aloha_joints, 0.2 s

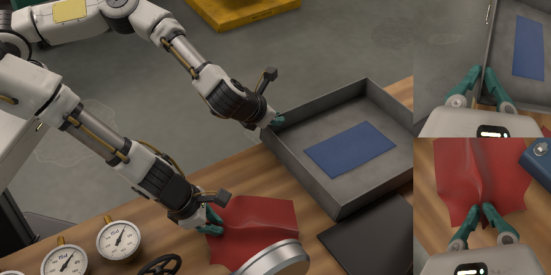R joints -23 43 -13 94 -135 -11 -41, 610 -52 17, 56 14 -82, 26 -97 1, 3. L joints 31 75 66 71 62 -71 95, 680 247 51, 52 53 -67, 71 -70 0, 3. Torso joints 634. Camera 710 -484 757, -18 65 -73, 96 26 0
[0.537, 1.314, 1.156, 1.231, 1.082, -1.235, 1.664, 0.05, -0.407, 0.755, -0.232, 1.639, -2.359, -0.186, -0.713, 0.03, 0.634]

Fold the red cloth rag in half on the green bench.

[0.539, 1.314, 1.156, 1.233, 1.082, -1.234, 1.665, 0.00, -0.378, 0.744, -0.199, 1.648, -2.352, -0.189, -0.739, 0.00, 0.634]
